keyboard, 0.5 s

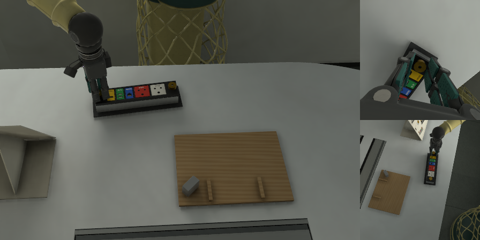R -225 896 796, 0 100 -1, -42 1 91, 32. Base. Camera 969, 2 79 61, 100 -2 0

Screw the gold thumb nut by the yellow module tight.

> q55 j1
